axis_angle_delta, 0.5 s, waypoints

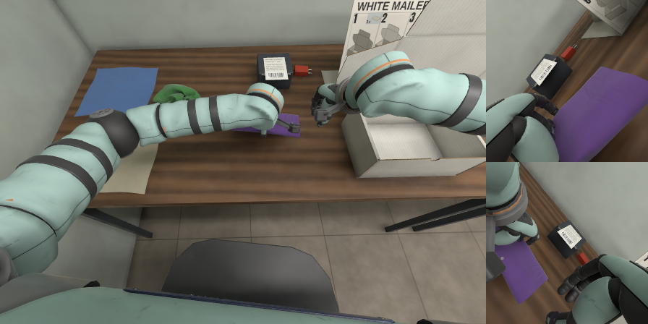R 477 -137 173, -1 0 -100, 98 20 0, 23, tips 13 21 104, 18 57 106, 3 57 105. L 518 -16 79, 1 0 -100, -100 7 -1, 43, tips 14 -5 96, 12 -84 98, 5 -38 53. Base. Head 6 54. Camera 132 6 565, 47 6 -88, 10 -100 -1

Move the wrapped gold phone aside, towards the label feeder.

right position: 0.0 0.0 0.0; gripper: 2.3; thumb: 0.0 0.0 0.0; index: -0.1 0.0 0.0; middle: 0.0 0.0 0.0
left position: -0.1 -0.1 0.0; rotation: -0.61 -0.76 -0.21 0.1; gripper: 2.8; thumb: -0.1 -0.9 -0.2; index: 0.1 1.9 0.0; middle: 0.0 0.0 0.0
base: 0.0 0.0 0.0
